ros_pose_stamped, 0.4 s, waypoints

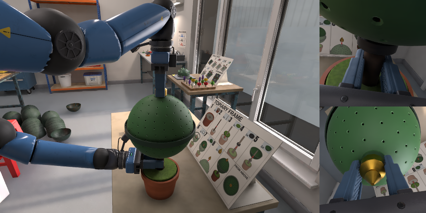R 635 146 414, 0 0 -100, 49 87 0, 38. L 635 146 136, 92 -39 -5, -39 -92 0, 29. Base. Camera 405 -367 595, 37 84 -39, 92 -40 1
right_pose: {position: {x: 0.6353, y: 0.1458, z: 0.4137}, orientation: {x: -0.254, y: -0.967, z: 0.001, w: 0.001}}
right_gripper: {position: 0.0384}
left_pose: {position: {x: 0.6349, y: 0.1457, z: 0.1363}, orientation: {x: 0.709, y: -0.142, z: 0.677, w: 0.137}}
left_gripper: {position: 0.0292}
base: {forward: 0.0000, left: 0.0000, turn_left: 0.000}

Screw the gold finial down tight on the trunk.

right_pose: {position: {x: 0.6349, y: 0.1466, z: 0.4132}, orientation: {x: -0.665, y: -0.747, z: 0.001, w: 0.001}}
right_gripper: {position: 0.0287}
left_pose: {position: {x: 0.6344, y: 0.1463, z: 0.1360}, orientation: {x: 0.709, y: -0.141, z: 0.677, w: 0.137}}
left_gripper: {position: 0.0000}
base: {forward: 0.0000, left: 0.0001, turn_left: 0.000}
